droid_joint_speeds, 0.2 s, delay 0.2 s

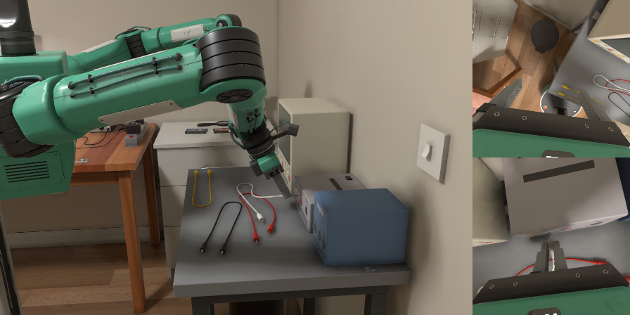R joints 108 34 -124 108 -112 64 -82, 635 -184 54, 43 -12 -89, -27 -96 0, 10. L joints 107 42 -93 88 -78 99 -134, 639 254 252, 0 0 -100, 0 -100 0, 110. Torso joints 551. Base. Camera 190 -1093 470, 31 90 -30, 94 -33 -2

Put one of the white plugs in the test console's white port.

[-0.02, -0.03, 0.01, -0.14, 0.03, -0.01, -0.07, 1.00, -0.01, -0.01, 0.00, -0.02, 0.00, 0.00, -0.01, 0.00, 0.000, 0.000, 0.000, 0.00]
